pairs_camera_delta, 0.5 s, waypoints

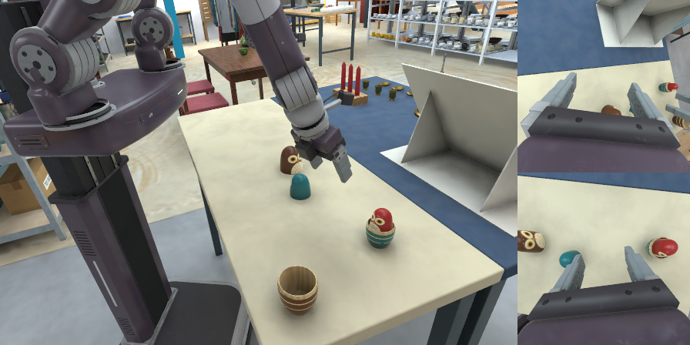R 158 -10 698, 43 61 67, 61 35 -71, 73. L 154 -244 955, 70 71 12, -7 23 -97, 94. Base. Camera 487, -10 -86 -51

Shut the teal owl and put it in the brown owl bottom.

R: position x=-61 y=-10 z=+83 rotation rx=-0.7 ry=-9.2 rz=-5.0 | L: position x=+0 y=+0 z=-1 rotation rx=+0.0 ry=+0.0 rz=-0.1 | base forward=+0 left=+1 turn_left=+0.0
